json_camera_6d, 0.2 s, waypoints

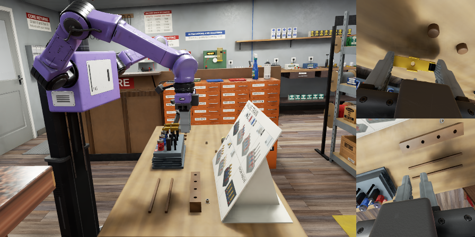R 26 32 870, 5 97 25, -18 25 -95, 18. L -5 43 1579, -35 93 10, 32 22 -92, 73. Base. Camera 474, -5 -97 -25
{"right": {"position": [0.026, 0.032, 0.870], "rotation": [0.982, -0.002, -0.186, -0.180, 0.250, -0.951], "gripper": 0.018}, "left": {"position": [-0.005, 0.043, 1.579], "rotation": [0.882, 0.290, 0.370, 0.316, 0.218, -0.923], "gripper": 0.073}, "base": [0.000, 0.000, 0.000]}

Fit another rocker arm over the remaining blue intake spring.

{"right": {"position": [0.026, 0.031, 0.870], "rotation": [0.984, -0.006, -0.176, -0.169, 0.251, -0.953], "gripper": 0.018}, "left": {"position": [-0.005, 0.042, 1.581], "rotation": [0.786, 0.485, 0.383, 0.316, 0.217, -0.924], "gripper": 0.063}, "base": [0.000, 0.000, 0.000]}
